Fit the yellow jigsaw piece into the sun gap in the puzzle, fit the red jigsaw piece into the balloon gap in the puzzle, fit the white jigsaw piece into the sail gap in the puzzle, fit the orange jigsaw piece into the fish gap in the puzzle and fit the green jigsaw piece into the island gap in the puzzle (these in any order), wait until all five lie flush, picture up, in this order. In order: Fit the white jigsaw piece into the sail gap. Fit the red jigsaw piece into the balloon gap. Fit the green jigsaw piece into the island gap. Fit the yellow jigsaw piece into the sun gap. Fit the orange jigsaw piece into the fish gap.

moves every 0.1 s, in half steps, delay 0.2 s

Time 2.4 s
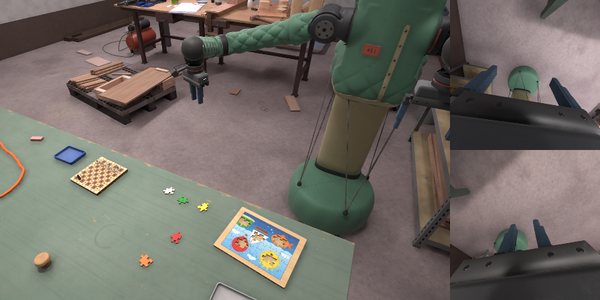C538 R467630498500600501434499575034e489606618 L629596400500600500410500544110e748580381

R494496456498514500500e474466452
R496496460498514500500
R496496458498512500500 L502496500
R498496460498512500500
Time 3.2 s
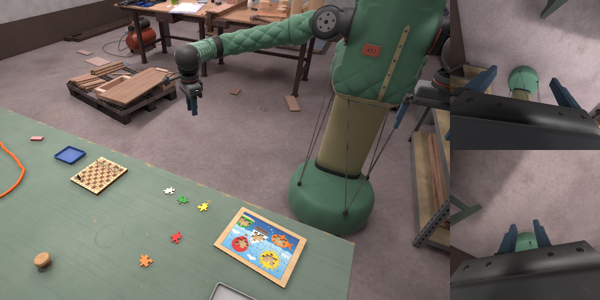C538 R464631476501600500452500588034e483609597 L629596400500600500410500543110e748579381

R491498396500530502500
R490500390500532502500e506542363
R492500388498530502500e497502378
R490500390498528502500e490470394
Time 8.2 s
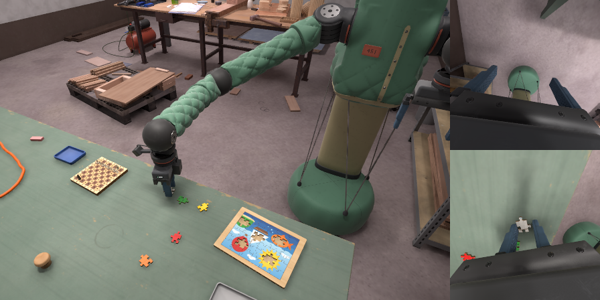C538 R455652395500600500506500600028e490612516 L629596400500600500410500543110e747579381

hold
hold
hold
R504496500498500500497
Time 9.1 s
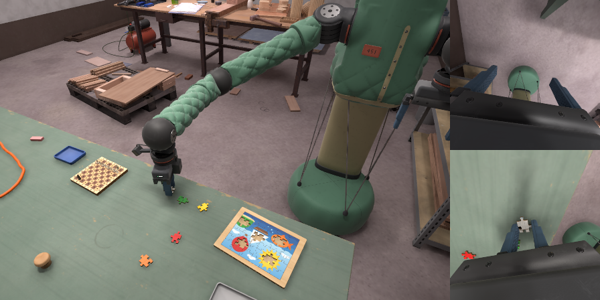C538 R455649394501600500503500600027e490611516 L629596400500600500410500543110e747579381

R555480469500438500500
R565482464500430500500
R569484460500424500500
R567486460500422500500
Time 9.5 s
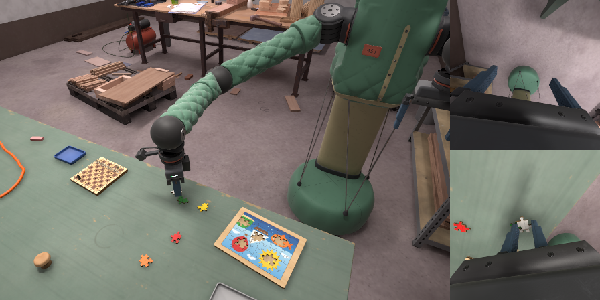C538 R466645388500600500463500593027e491609512 L629596400500600500410500543110e747579381

R569486460500420498500e522486450
R569488462500422500500e522486450
R569488460500422500500e524486450
R571492459500420500500
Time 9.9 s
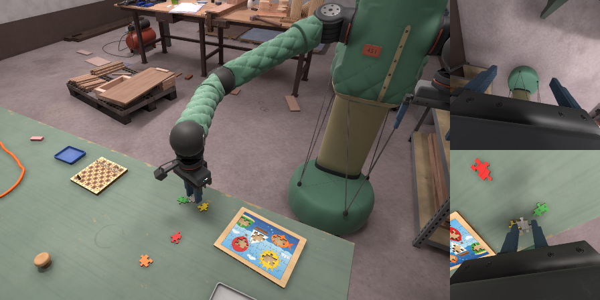C538 R479643380500600500418500557027e493606505 L629596400500600500410500543110e747579381

R569490460500420500500
R569492462500422500500
R569494460500422500500
R567494460500422500500
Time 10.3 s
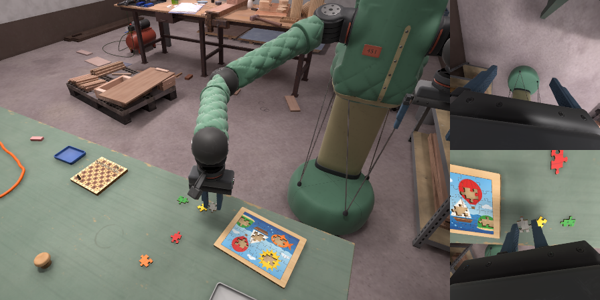C538 R494643371500600500400500502027e497604497 L629596400500600500410500543110e747579381

R567496462500422500500
R569498462498420500500e535490445
R565500462498424500500e535488447
R565500462500426498500e539488446
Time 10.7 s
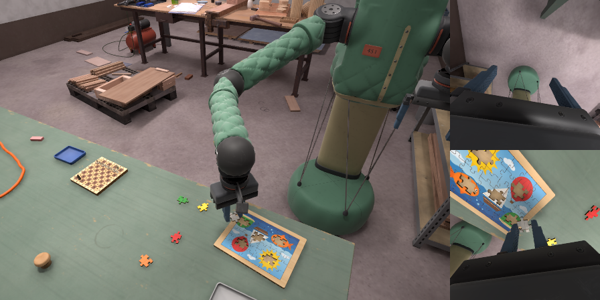C538 R508643362500600500415500447027e502602488 L629596400500600500410500543110e747579381

R555504469500436500500
R542508476500452500500
R525510486498470500500
R512512495498486500500
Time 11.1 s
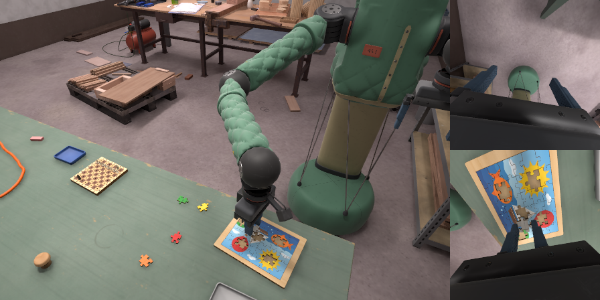C538 R519644355500600500448500415027e508600481 L630596400500600500410500543110e747579381

R504512502
R502508504
R500504504
R500502502
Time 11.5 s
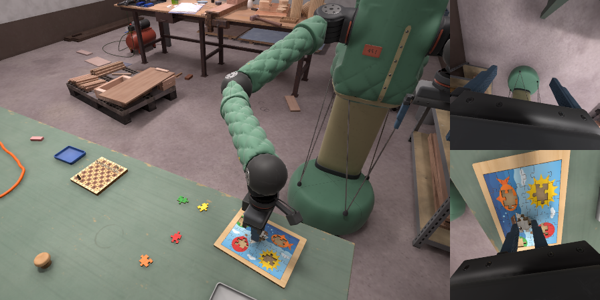C538 R521647354500600500453500412027e508602480 L630596400500600500410500543110e747579381

hold
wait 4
R498498502
hold
hold
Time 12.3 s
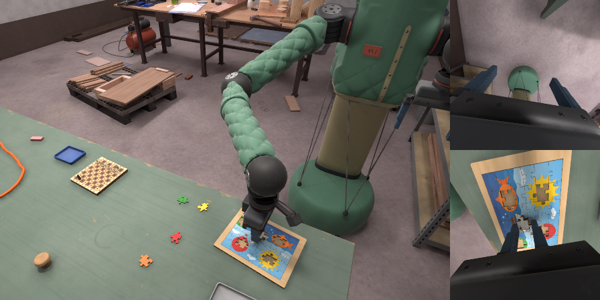C538 R521648354500600500453500412027e508602480 L630596400500600500410500543110e747579381

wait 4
R500502502
R500506502500498500500
R500508502
R500504502
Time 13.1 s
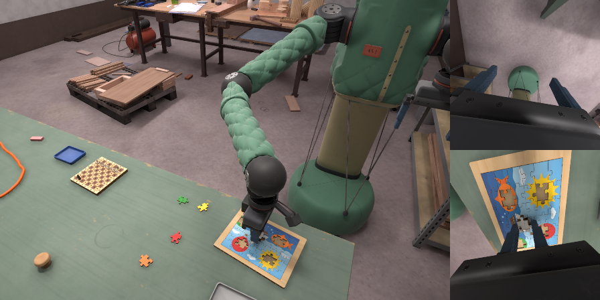C538 R521648354500600500453500412027e509602480 L629596400500600500410500543110e747579381

R500502502
R500500502
hold
hold
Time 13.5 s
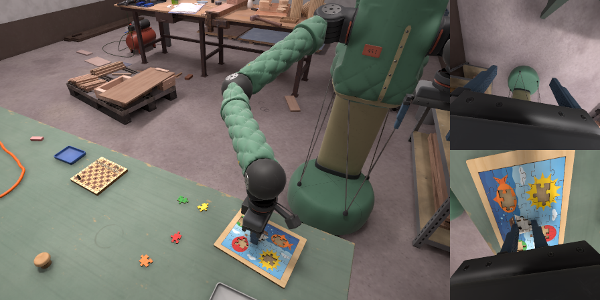C538 R521650354500600500454500411027e509603480 L629596400500600500410500543110e747579381

R500498502500500500515
R500498502500500500503
hold
R500498504500500500497
hold
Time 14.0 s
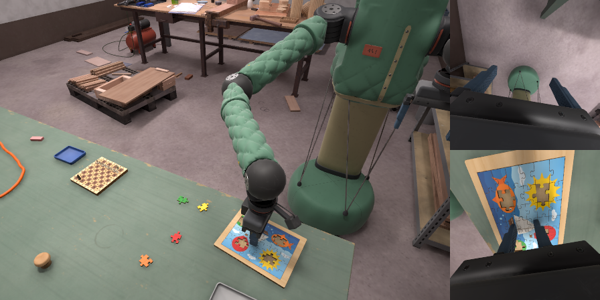C538 R521650354500600500454500411040e509603480 L630596400500600500410500543110e747579381

hold
R500498502500500500497
hold
R500498502500500500497
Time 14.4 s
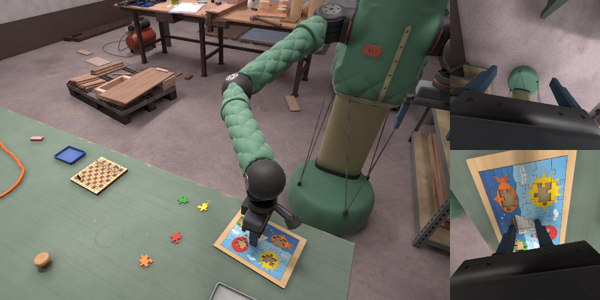C538 R521650354500600500454500411039e509603480 L630596400500600500410500543110e747579381

R500498502500500500497
hold
hold
R498486502500502500500
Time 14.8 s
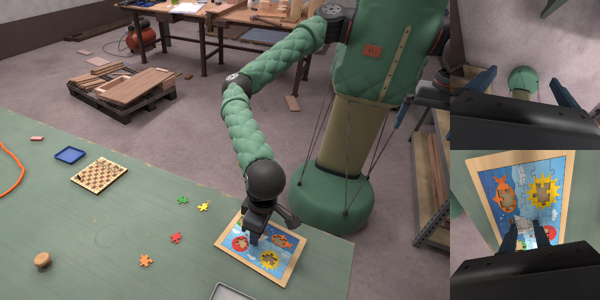C538 R520650354500600500454500411033e509603480 L629596400500600500410500543110e747579381

R490474503500506500500
R468470503500522500500
R444474501500540500500
R422478501500556500500
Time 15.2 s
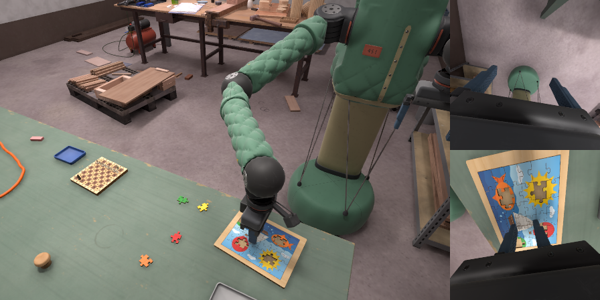C538 R517646354500600500448500415033e508601480 L630596400500600500410500543110e747579381

R406482500498568500500
R394488502498576500500e510480479
R390490500500578500500
R388490500500580500500
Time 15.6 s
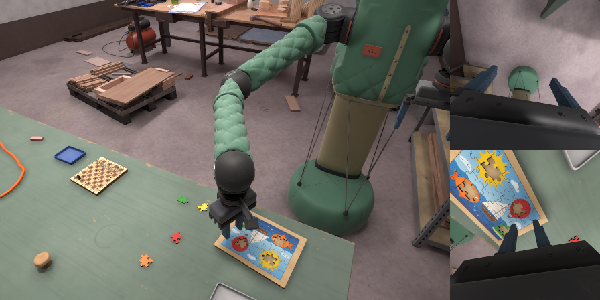C538 R498644353500600500415500448033e507598480 L629596400500600500410500543110e747579381

R396496501500578502500
R400500503500572502500
R418504503500560502500
R442512503498544502500
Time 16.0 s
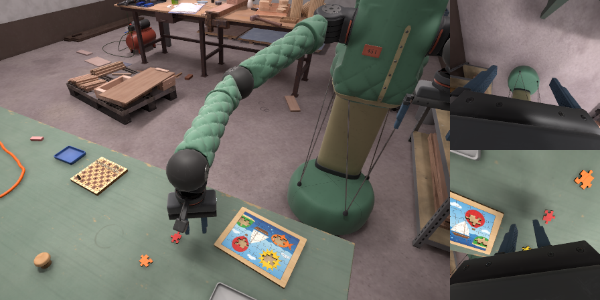C538 R475643353501600500400501503033e510593475 L629596400500600500410500543110e747579381

R464516505498530502500
R484518505500514502500
R496514504
R504506504
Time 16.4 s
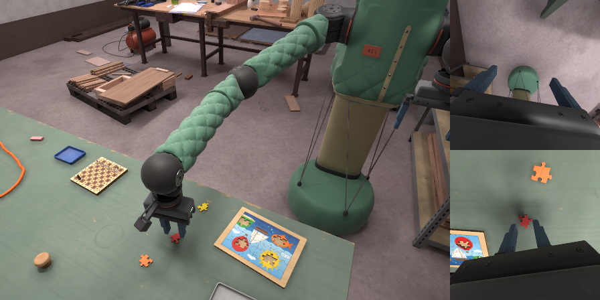C538 R465647353500600500404500526033e514592472 L629596400500600500410500543110e747579381

hold
hold
hold
hold
hold
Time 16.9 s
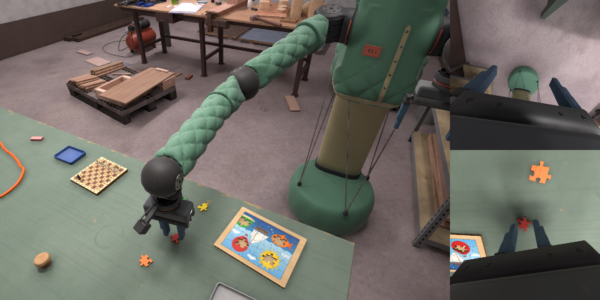C538 R466648353500600501403500526033e514592471 L629596400500600500410500543110e747579381

R504496504
hold
R504496504
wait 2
R502502504
R502510504
R504512504
R504508504
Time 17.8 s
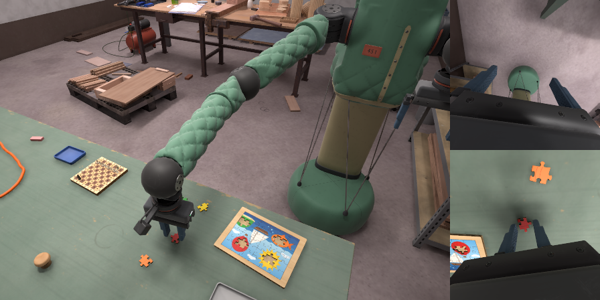C538 R466650353500600501403500526033e515593471 L629596400500600500410500543110e747579381

R504502504
hold
hold
hold
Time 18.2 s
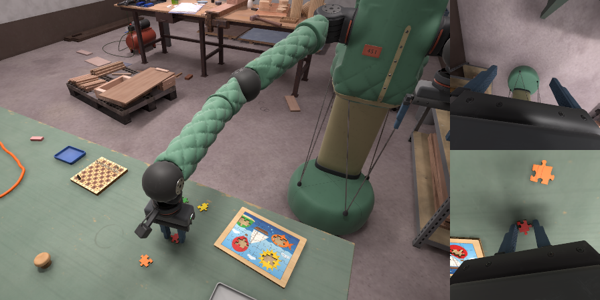C538 R466651353500600501403500526033e515593471 L629596400500600500410500543110e747579381

R502498504498500500497
hold
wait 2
R505496506500500500497
hold
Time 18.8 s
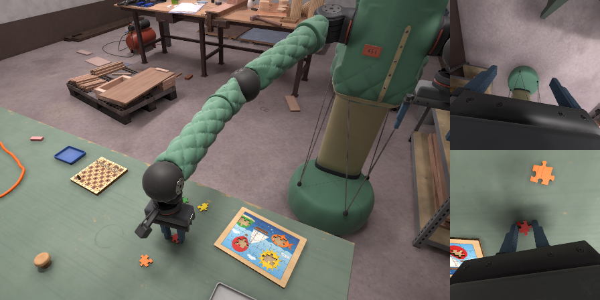C538 R466651352500600500403500526030e515594471 L629596400500600500410500543110e747579381

R503496506500500500497
hold
hold
R504496504500500500497
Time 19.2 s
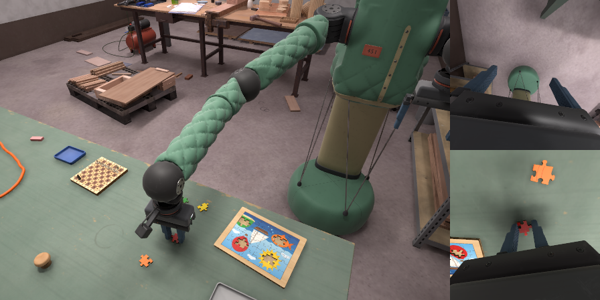C538 R466651353500600500403500526028e515594471 L629596400500600500410500543110e747579381

hold
hold
R505484506500502500500
R509472505500508500500
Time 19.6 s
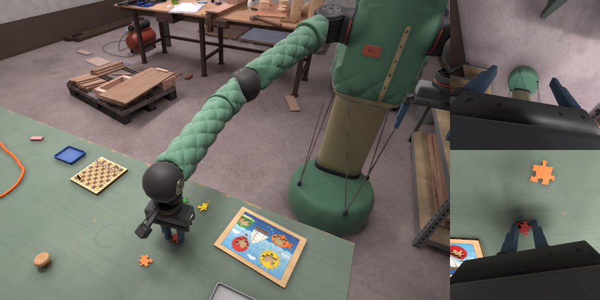C538 R466651352500600500403500526027e515593471 L629596400500600500410500543110e747579381

R524466502498526500500
R540472500498546500500e511496487
R554478499500562498500
R562480498500572498500
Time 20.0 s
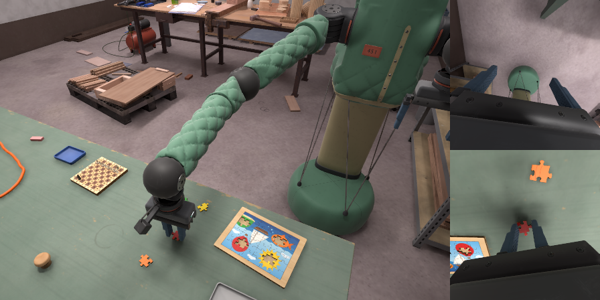C538 R469647352499600500408500539027e512594473 L629596400500600500410500543110e747579381

R568486498500578500500
R566488498500578500500
R568488498500578498500
R568492498500580498500e522518482
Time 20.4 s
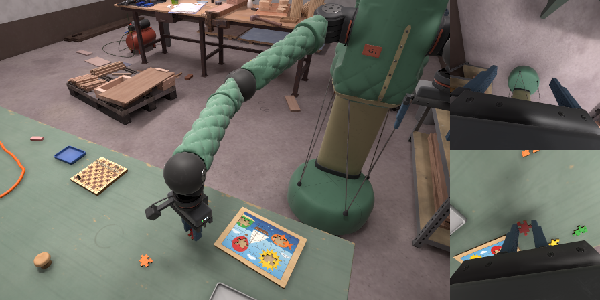C538 R482644351499600500440500580027e512598476 L629596400500600500410500543110e747579381

R568494498500580500500e522516482
R566496498500578500500
R568500498500578500500
R564504498500576498500
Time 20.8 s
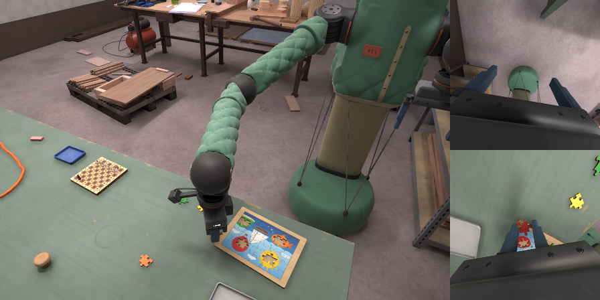C538 R496642350499600500494500600027e513603476 L629596400500600500410500543110e747579381

R554508499500564500500
R542512500500550500500
R524512500500528500500
R510516501500512498500
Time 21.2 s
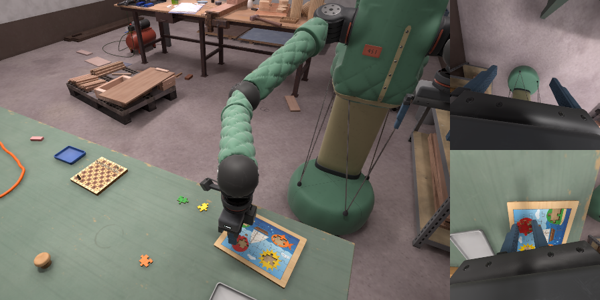C538 R508644350499600500543500590027e517610475 L630596400500600500410500543110e747579381

R502512502
R500508504
R500504504
R500502504
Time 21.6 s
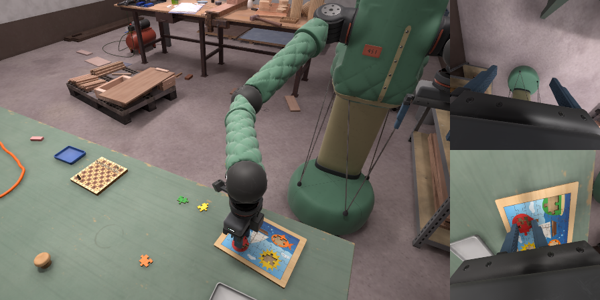C538 R510648349500600500551500586027e518612475 L630596400500600500410500543110e747579381

R500500502
hold
hold
hold
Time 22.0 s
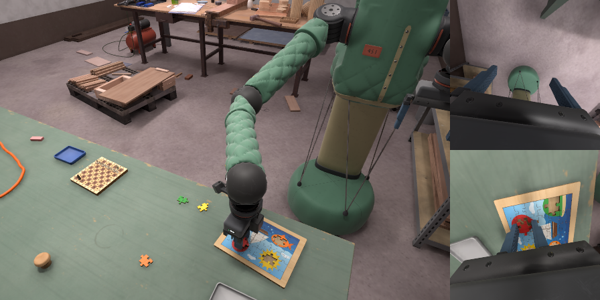C538 R510649349500600500551500586027e518613475 L630596400500600500410500543110e747579381

hold
R500496504500502500500
R498496504
hold
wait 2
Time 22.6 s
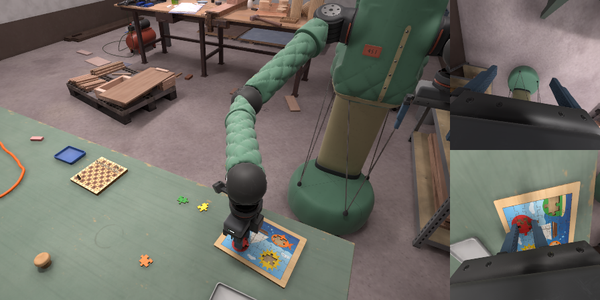C538 R510649350500600500552500586027e518613475 L630596400500600500410500543110e747579381

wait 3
R500500504
R501502506e509494489
R501504506
hold
R502500502
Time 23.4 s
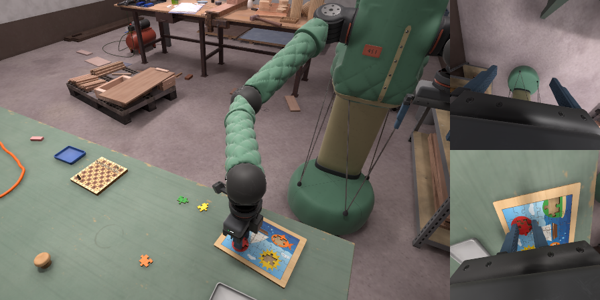C538 R510649350500600500552500586027e517612476 L630596400500600500410500543110e747579381

hold
hold
hold
R500498504500500500503
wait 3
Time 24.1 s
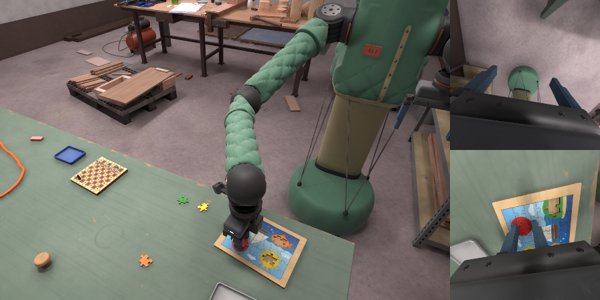C538 R510650350500600500552500586027e517613476 L630596400500600500410500543110e747579381

hold
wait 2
R498486504
R493474509500498500504
R470468525
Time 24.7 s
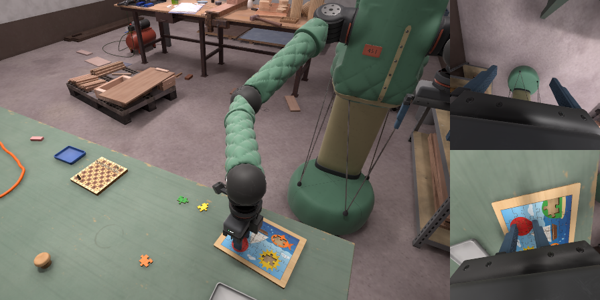C538 R510649350500600500552500586030e517612476 L630596400500600500410500543110e747579381

R448472543500496500500
R429478559500494500500
R420484566500494500500e460492546
R416488568500494500500
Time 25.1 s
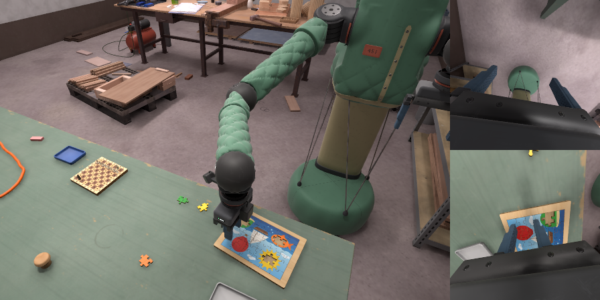C538 R501644358500600500549500587035e511611482 L630596400500600500410500543110e747579381

R418490566500494500500
R420496566500494500500
R416496568500494500500
R420500566500494500500
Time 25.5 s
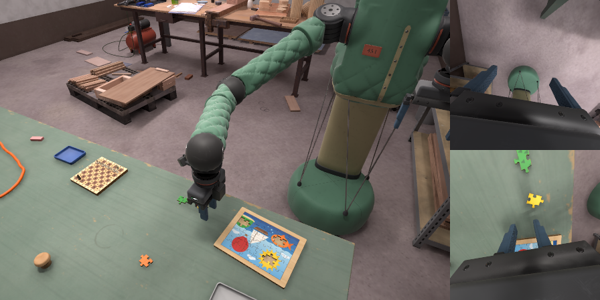C538 R483643371500600500545500589035e501611495 L629596400500600500410500543110e747579381

R427506561500494500500e477494534
R444514547500494500500e484496524
R465518531
R487518513
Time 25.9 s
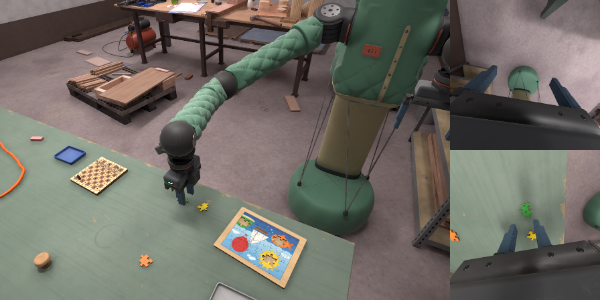C538 R467645384500600500541500591035e494610506 L629596400500600500410500543110e747579381

R498510504
R502504500
hold
R504496502
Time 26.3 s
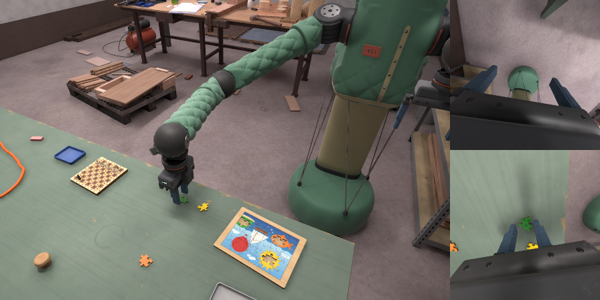C538 R465648385500600500541500591035e494612508 L629596400500600500410500544110e747579381

hold
R502496502
R502502502
R502508500
